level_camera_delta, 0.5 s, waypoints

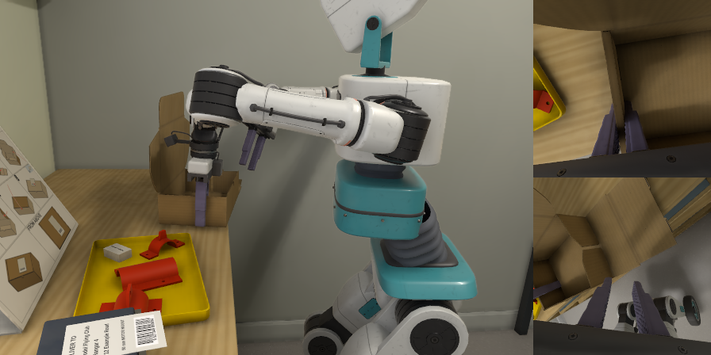R -51 317 1288, -26 84 -47, 59 53 61, 35. L -152 384 957, -5 100 1, 5 -1 100, 9. Base. Camera 1201, 1 27 96, 100 -3 0

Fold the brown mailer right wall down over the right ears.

R518512499496490508500 L483500450500510500497 B500500500
